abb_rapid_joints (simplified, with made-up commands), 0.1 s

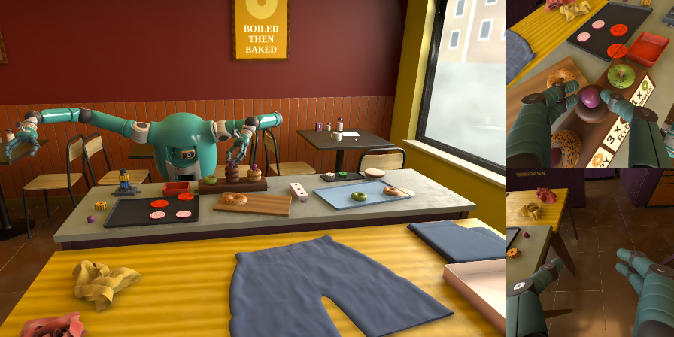R joints 100 122 -75 73 -41 47 -128, 540 -663 1079, 82 7 -56, 8 -100 0, 79, tips 0 -48 146, 12 47 147, -12 48 147. L joints -18 103 60 120 -72 46 -107, 504 288 1014, 60 -47 -65, -73 -65 -21, 31, tips 0 25 146, 12 -24 146, -12 -24 147. Torso joints 370. Base. Camera 2066 269 1514, -94 7 -33, 8 100 0
T_ROB_R: MoveAbsJ [99.8,121.9,-75.2,73.3,-40.5,47.5,-127.8], v10, fine, tool0;
T_ROB_R: g_MoveTo 78.7;
T_ROB_R: Set_thumb [0.0,-48.3,145.7];
T_ROB_R: Set_index [11.5,47.3,146.5];
T_ROB_R: Set_middle [-11.5,47.6,147.2];
T_ROB_L: MoveAbsJ [-18.5,102.6,59.5,120.2,-71.9,45.6,-107.3], v10, fine, tool0;
T_ROB_L: g_MoveTo 31.3;
T_ROB_L: Set_thumb [0.0,24.7,145.8];
T_ROB_L: Set_index [11.5,-23.6,146.5];
T_ROB_L: Set_middle [-11.5,-23.7,146.6];
Set_torso [369.8];
Set_base [0.0,0.0,0.0];

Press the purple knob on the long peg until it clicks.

T_ROB_R: g_MoveTo 79.1;
T_ROB_R: Set_thumb [0.0,-48.7,145.7];
T_ROB_R: Set_index [11.5,47.7,146.5];
T_ROB_R: Set_middle [-11.5,48.6,147.1];
T_ROB_L: MoveAbsJ [-17.5,103.9,59.1,115.8,-63.0,48.3,-110.3], v200, fine, tool0;
T_ROB_L: g_MoveTo 31.6;
T_ROB_L: Set_thumb [0.0,24.0,145.8];
T_ROB_L: Set_index [11.5,-23.7,146.4];
T_ROB_L: Set_middle [-11.5,-23.9,146.5];
Set_base [-0.1,0.0,0.0];
